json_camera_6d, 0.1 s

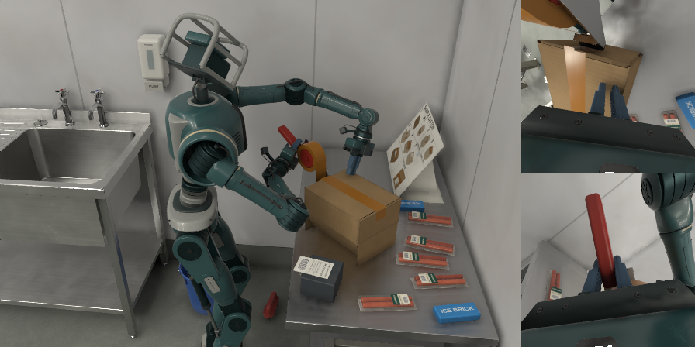R 143 -113 1950, 49 -61 63, 21 -62 -76, 22. L 333 -7 1853, -27 94 23, 79 7 61, 11. Base. Camera 1174, -2 -86 -52
{"right": {"position": [0.143, -0.113, 1.950], "rotation": [-0.849, -0.500, 0.174, 0.208, -0.617, -0.759], "gripper": 0.022}, "left": {"position": [0.333, -0.007, 1.853], "rotation": [-0.554, -0.345, 0.758, 0.789, 0.072, 0.610], "gripper": 0.011}, "base": [0.000, 0.000, 0.000]}

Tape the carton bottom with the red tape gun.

{"right": {"position": [0.159, -0.124, 1.921], "rotation": [-0.818, -0.571, 0.075, 0.281, -0.510, -0.813], "gripper": 0.000}, "left": {"position": [0.333, 0.011, 1.863], "rotation": [-0.555, -0.354, 0.753, 0.788, 0.068, 0.612], "gripper": 0.013}, "base": [0.000, 0.000, 0.000]}
